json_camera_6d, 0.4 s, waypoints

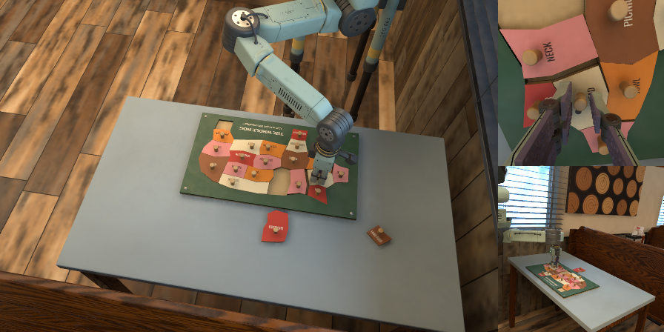R 213 27 1188, -1 51 86, 32 -81 49, 21. Base. Camera 1069, 0 -51 -86
{"arm": {"position": [0.213, 0.027, 1.188], "rotation": [-0.946, -0.280, 0.162, 0.323, -0.811, 0.488], "gripper": 0.021}, "base": [0.000, 0.000, 0.000]}

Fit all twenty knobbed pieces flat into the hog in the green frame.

{"arm": {"position": [0.194, 0.017, 1.155], "rotation": [-0.944, -0.286, 0.167, 0.331, -0.808, 0.487], "gripper": 0.028}, "base": [0.000, 0.000, 0.000]}
